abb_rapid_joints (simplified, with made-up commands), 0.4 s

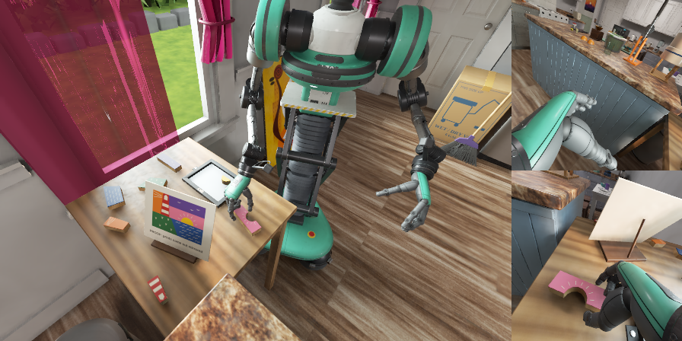R joints -13 13 -15 107 -17 -54 71, 425 -184 821, 24 27 -93, 79 -61 2, 35, tips 15 12 124, 15 81 126, 6 44 74, -10 40 66, -21 39 60. L joints -37 26 18 126 56 -33 40, 383 270 967, 41 -71 -57, -86 -51 2, 96, tips 15 12 123, 21 -106 124, 4 -106 125, -13 -107 122, -28 -104 102. Torso joints 382. Base. Camera 903 -26 1532, -69 -17 -70, -26 96 3
T_ROB_R: MoveAbsJ [-12.9,13.0,-14.7,107.4,-16.6,-54.4,70.6], v10, fine, tool0;
T_ROB_R: g_MoveTo 35.1;
T_ROB_R: Set_thumb [14.5,12.4,124.2];
T_ROB_R: Set_index [14.9,81.4,125.6];
T_ROB_R: Set_middle [6.1,43.6,74.4];
T_ROB_R: Set_ring [-10.2,40.4,66.2];
T_ROB_R: Set_little [-21.3,38.8,59.8];
T_ROB_L: MoveAbsJ [-36.7,26.0,17.7,125.7,55.9,-32.8,39.7], v10, fine, tool0;
T_ROB_L: g_MoveTo 96.0;
T_ROB_L: Set_thumb [15.0,12.0,123.1];
T_ROB_L: Set_index [21.1,-105.6,124.2];
T_ROB_L: Set_middle [4.0,-106.2,125.3];
T_ROB_L: Set_ring [-12.6,-106.9,121.5];
T_ROB_L: Set_little [-28.1,-104.4,102.2];
Set_torso [382.4];
Set_base [0.0,0.0,0.0];

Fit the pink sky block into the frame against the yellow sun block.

T_ROB_R: MoveAbsJ [-13.0,13.1,-14.7,107.5,-16.4,-54.2,70.4], v10, fine, tool0;
T_ROB_R: g_MoveTo 24.8;
T_ROB_R: Set_thumb [14.5,21.4,124.2];
T_ROB_R: Set_index [14.9,73.4,125.6];
T_ROB_R: Set_middle [6.1,43.4,73.7];
T_ROB_R: Set_ring [-10.3,40.7,65.4];
T_ROB_R: Set_little [-21.0,38.8,59.8];
T_ROB_L: MoveAbsJ [-36.7,26.0,17.7,125.7,55.9,-32.8,39.8], v10, fine, tool0;
Set_base [0.0,-0.1,0.0];
